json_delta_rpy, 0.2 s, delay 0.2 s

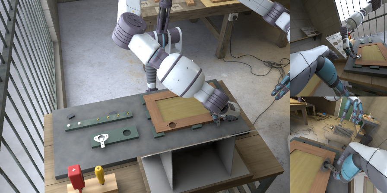R 728 36 90, -26 -5 -97, 12 99 -8, 16, tips 22 31 153, 23 82 155, 9 54 93. L 712 318 191, -4 -42 -91, -55 76 -33, 119, tips 21 14 152, 30 -130 154, 6 -130 154. Base. Camera 1407 -522 1078, -67 18 -72, 26 96 0

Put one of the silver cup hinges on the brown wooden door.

{"right": {"position": {"x": 1.2, "y": -0.5, "z": 0.3}, "rotation": {"roll": -0.3, "pitch": 0.6, "yaw": -0.8}, "grip": 0.08, "thumb": {"thumb_x": -0.9, "thumb_y": -1.6, "thumb_z": 0.0}, "index": {"index_x": -0.3, "index_y": 2.4, "index_z": 0.0}, "middle": {"middle_x": 0.0, "middle_y": 0.4, "middle_z": 1.6}}}
